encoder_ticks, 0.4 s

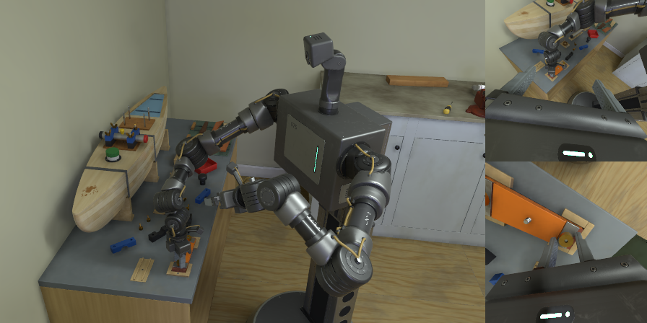R joints 61 18 -87 69 -74 -23 129, 527 -165 40, 0 0 -100, -13 99 0, 34. L joints 78 43 -51 122 -65 18 -95, 457 86 488, 0 -82 -57, -100 1 -3, 110. Torso joints 804. Base. Camera 937 1053 1273, -41 -75 -52, -89 46 4
2743,2250,1059,2828,1211,1786,3521,34,2934,2543,1466,3432,1312,2254,967,110,804,0,0,2048

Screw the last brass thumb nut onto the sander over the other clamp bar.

2796,2247,942,2851,1271,1855,3006,34,2934,2543,1467,3432,1312,2254,967,110,804,0,0,2048
